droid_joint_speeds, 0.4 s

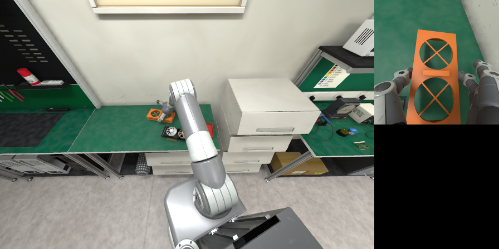R joints 3 60 -7 77 53 44 -34, 815 35 888, 39 43 -81, 81 -58 8, 99, tips 0 -65 176, 30 94 177, 0 58 178, -30 94 177. Torso joints 828. Camera 11 127 1692, 58 -25 -77, -39 -92 0

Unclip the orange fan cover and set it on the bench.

[0.04, 0.15, 0.06, -0.08, 0.06, -0.07, -0.07, 0.44, 0.000, -0.015, 0.003, 0.000, 0.000, 0.000, 0.000, 0.023, 0.007, 0.000, 0.000, 0.000, 0.000]
